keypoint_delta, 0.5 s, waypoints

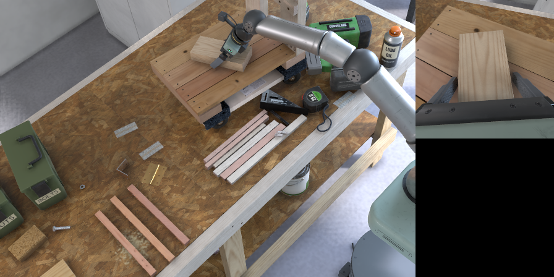R -104 1232 1274, -56 79 25, 41 0 91, 110. Base. Camera 2347, -10 80 59, 99 12 0

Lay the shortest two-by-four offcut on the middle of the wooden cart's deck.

R513447489500500500500500500
